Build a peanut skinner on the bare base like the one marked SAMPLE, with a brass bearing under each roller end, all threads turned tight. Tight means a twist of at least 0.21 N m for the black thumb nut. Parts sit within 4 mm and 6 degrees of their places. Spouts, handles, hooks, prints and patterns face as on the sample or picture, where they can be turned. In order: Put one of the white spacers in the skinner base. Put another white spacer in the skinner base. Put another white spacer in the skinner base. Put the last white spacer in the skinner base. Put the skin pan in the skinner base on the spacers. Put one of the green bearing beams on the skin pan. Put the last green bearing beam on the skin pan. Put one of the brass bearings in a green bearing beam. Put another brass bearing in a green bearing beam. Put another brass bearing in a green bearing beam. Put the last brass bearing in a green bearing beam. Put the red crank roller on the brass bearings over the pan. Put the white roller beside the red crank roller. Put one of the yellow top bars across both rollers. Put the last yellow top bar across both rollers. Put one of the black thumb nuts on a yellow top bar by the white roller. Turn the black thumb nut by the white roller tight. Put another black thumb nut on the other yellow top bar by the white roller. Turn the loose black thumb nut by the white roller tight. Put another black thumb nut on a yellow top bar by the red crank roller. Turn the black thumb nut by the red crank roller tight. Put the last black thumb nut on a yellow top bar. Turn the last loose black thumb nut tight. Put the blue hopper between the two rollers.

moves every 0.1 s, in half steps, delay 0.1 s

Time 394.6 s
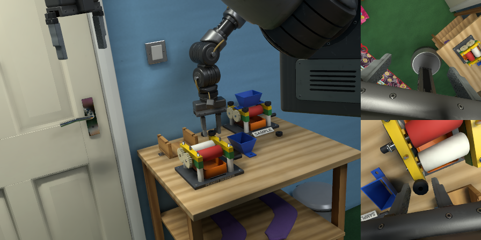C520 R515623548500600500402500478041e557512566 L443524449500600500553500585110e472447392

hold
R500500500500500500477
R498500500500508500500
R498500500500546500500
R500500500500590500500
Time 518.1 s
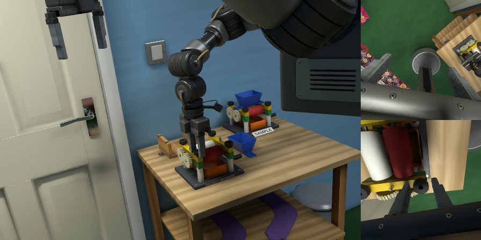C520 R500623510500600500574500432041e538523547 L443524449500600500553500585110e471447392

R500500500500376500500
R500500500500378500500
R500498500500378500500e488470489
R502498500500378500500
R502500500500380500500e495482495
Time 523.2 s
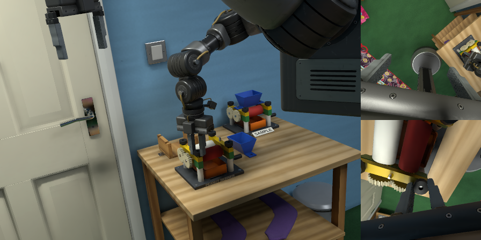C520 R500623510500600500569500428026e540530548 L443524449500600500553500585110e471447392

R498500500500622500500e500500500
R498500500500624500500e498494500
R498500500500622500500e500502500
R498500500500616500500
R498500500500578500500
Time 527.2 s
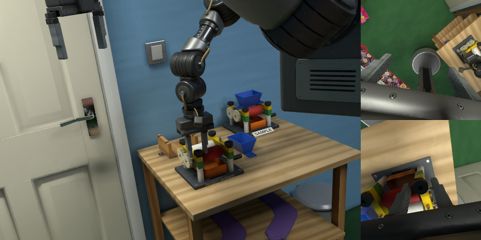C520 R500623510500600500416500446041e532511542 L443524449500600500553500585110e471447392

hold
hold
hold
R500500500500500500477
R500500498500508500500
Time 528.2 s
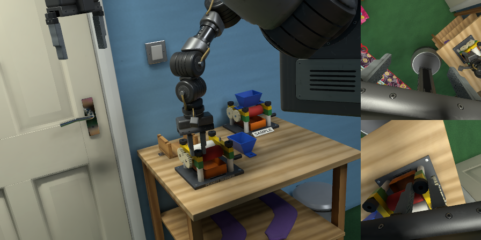C520 R500623510500600501400500499027e535516544 L443524449500600500553500585110e471447392

R498500498500624500500
R498500500500624500500
R498500500500624500500
R498500500500624502500
R498500500500624502500
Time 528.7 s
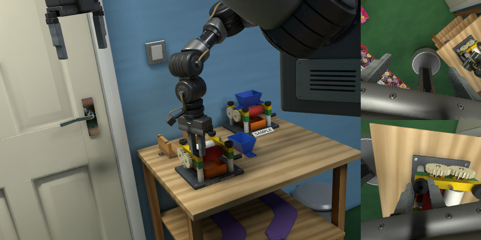C520 R501623510500600500458500591027e538524547 L443524449500600500553500585110e471447392

R498500500500624502500
R498500500500622502500
R498500500500622500500e506518501
R498500500500622500500e502504500
R498500500500622500500
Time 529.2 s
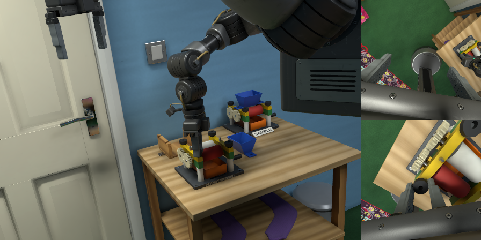C520 R501623510500600500557500582027e540530548 L443524449500600500553500585110e471447392

R498500502500622500500e500500500
R498500502500622500500e498498500
R498500502502624500500e496488499
R498500502502622500500
R498500502500622500500e498500498
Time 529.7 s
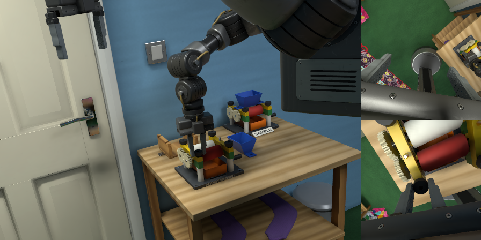C520 R500623510500600500600500493027e540530548 L443524449500600500553500585110e471447392

R498500502500624500500e500500500
R500500502500624500500e495494497
R500500502500622500500e498498500
R500500500500622500500e498496500
R500500500500624500500e500500500
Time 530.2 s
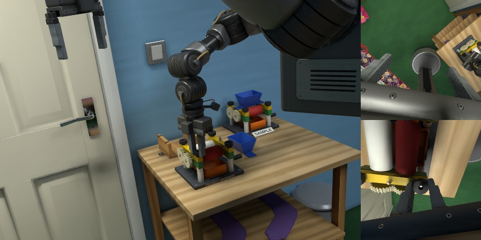C520 R500623510500600500554500416027e540529548 L443524449500600500553500585110e471447392

R500500500500622500500
R500500500500622500500e500508498
R500500500500614500500e500502500
R500500500500576500500
R500500500500534500500
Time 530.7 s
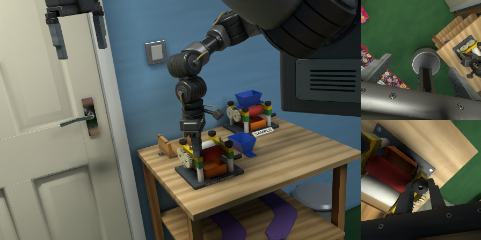C520 R500623510500600500459500409027e541531548 L443524449500600500553500585110e471447392

hold
hold
R500500500500500500514
R500500500500492500500
R500500500500456500500
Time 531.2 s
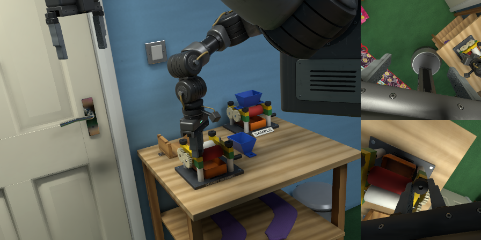C520 R500623510500600500453500412040e541531548 L443524449500600500553500585110e471447392

R500500500500416500500
R500500498500392500500e489472496
R500500498500386500500
R500498500500386500500
R500498500500386500500
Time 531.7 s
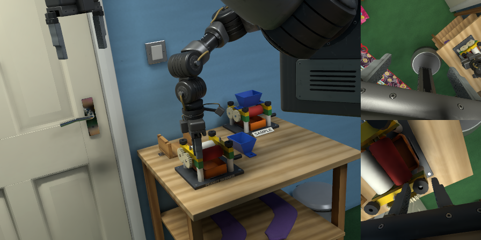C520 R500623510500600500543500410041e538525547 L443524449500600500553500585110e471447392

R500500500500386500500e488470491
R502500500500386500500
R502500500500386500500
R500500498500386500500
R500500500500386500500e486468487
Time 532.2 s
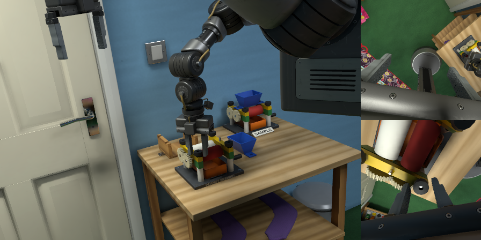C520 R500624510500600500597500476041e536519545 L443524449500600500553500585110e471447392

R500498500500386500500
R500498500500386500500e495486495
R500500500500386500500e500504500
R500500500500386500500e504502503
R502500500500386500500e500502500
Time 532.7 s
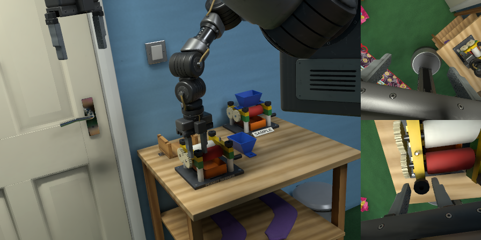C520 R500623510500600500575500566041e534516544 L443524449500600500553500585110e471447392

R502500500500386500500
R500500500500386500500e500502500
R500498500500384500500
R500500500500392500500e500502500
R500500500500428500500
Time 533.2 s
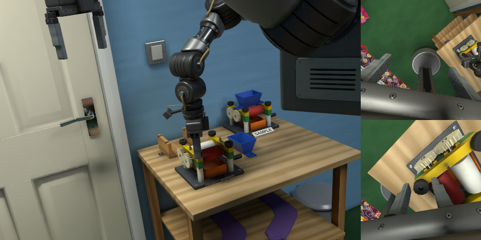C520 R500623510500600501489500599041e534515543 L443524449500600500553500585110e471447392

R500500500
hold
hold
R500500500500502500477
R500500500500508500500
R500500500500544500500
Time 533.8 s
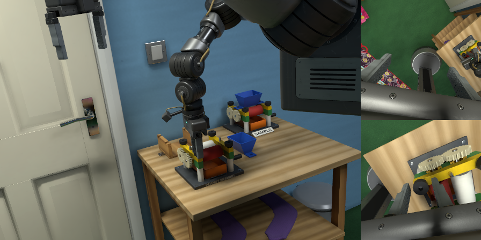C520 R500624510500600500476500597032e534515543 L443524449500600500553500585110e471447392

R500500500500584500500
R500500500500610502500
R500500500500618502500
R500500500500616500500
R500500498500614500500
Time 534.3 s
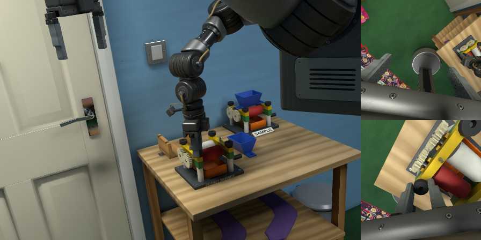C520 R500624510500600500550500587027e537522546 L443524449500600500553500585110e471447392

R500500498500614500500e509522506
R500500498500608500500
R500500498500588500500
R500500498500570500500
R500500498500558500500
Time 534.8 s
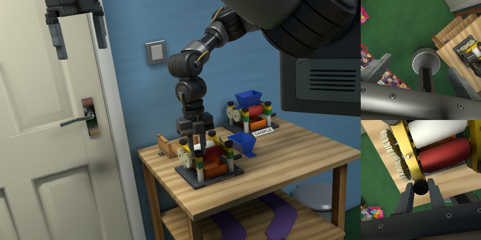C520 R500624510500600500598500519027e539527547 L443524449500600500553500585110e471447392

R500500500500556500500
R500500500500556500500
R500500500500556500500
R500500500500556500500
R500500500500558500500e498496500
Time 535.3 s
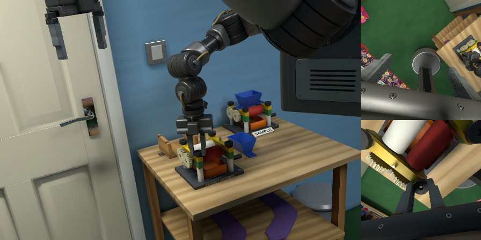C520 R500624510500600500596500472026e540531548 L443524449500600500553500585110e471447392

R500500500500558500500e494484499
R498500500500560500500
R498500500500560500500
R500500500500560500500
R500500502500558500500e502496502
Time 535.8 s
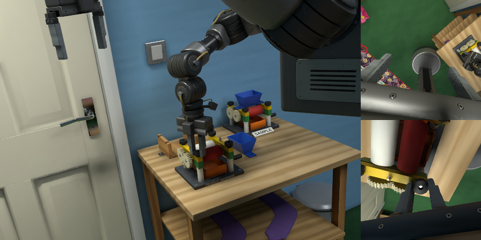C520 R500624510500600500570500429028e540530548 L443524449500600500553500585110e471447392

R500500500500556500500
R500500500500544500500e496490499
R500500500500528500500
hold
hold
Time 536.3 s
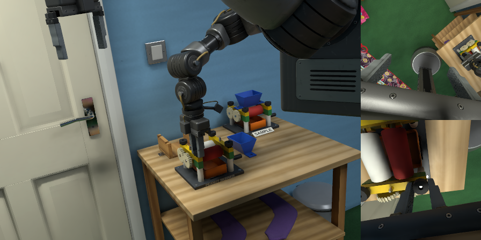C520 R500624510500600500545500411027e540529548 L443524449500600500553500585110e471447392

hold
R500500500500518500500
R500500500500534500500
R500500500500534500500
R500500500500522500500
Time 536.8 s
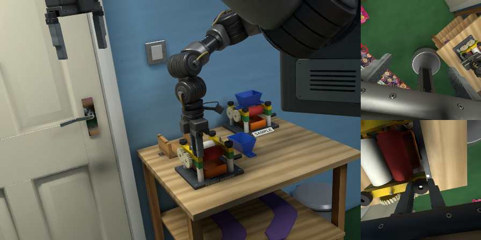C520 R500624510500600500532500405026e540530548 L443524449500600500553500585110e471447392

R500500500500512500500
hold
hold
hold
R500500500500522500504e496490499
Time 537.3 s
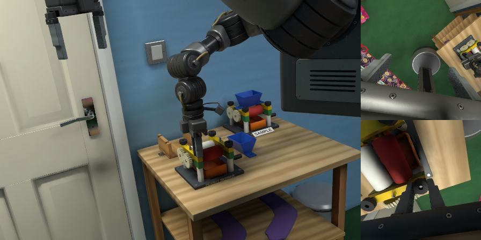C520 R500624510500600500526500403026e540531548 L443524449500600500553500585110e471447392

R500500500500542500500
R500500500500552500500e498494500
R500500500500550500500
R500500500500538500490
R500500500500526500500
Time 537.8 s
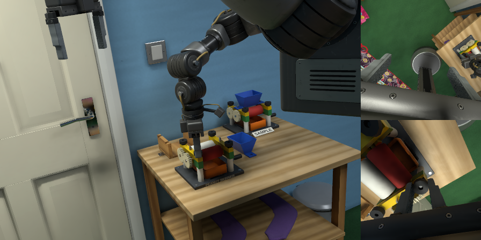C520 R500624510500600500492500400028e540530548 L443524449500600500553500585110e471447392

R500500500500514500500
hold
hold
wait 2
R500500500500502500540
R500500500500502500540
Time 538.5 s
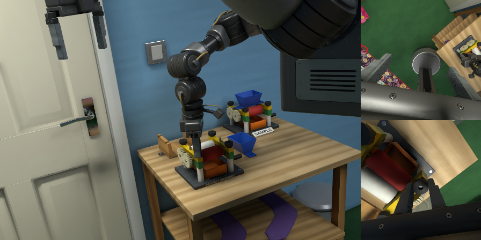C520 R500624510500600500487500401028e540530548 L443524449500600500553500585110e471447392

R500500500500502500540
R500500500500502500540
R502500500500500500540
R502500498500500500540
R500500498500500500531
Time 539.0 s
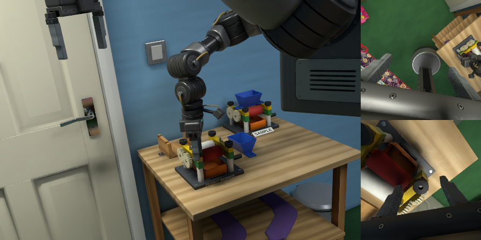C520 R500624510500600500486500401093e540530548 L443524449500600500553500585110e471447392

hold
R500498500
hold
R502488502
R503470505500498500500
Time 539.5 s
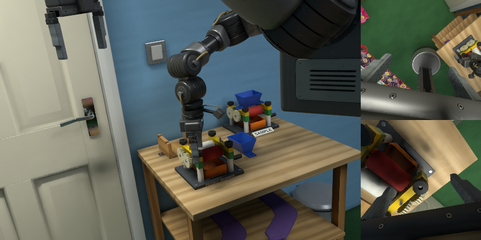C520 R500623510500600500486500401110e540530548 L443524449500600500553500585110e471447392

R518456522500492500500e511446527
R541454549500484500500e531440547
R560464574500478500500e559450568
R572478587500474500500
R575490591500474500500
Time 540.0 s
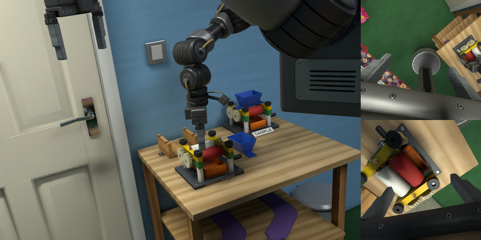C520 R510614523500600500500500400110e550519560 L443524449500600500553500585110e471447392

R577498592500474500500
R575504589500474500500
R575512589500474500500e592490550
R573518589500476500500e593504542
R573524589500476500500
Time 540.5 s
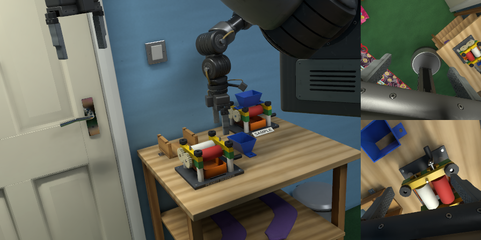C520 R528615545500600500522500402110e573517574 L443524449500600500553500585110e471447392

R572534587500474500500
R567546582500474500500
R553554566500478500500
R538558545500480500500
R521556525502486498500
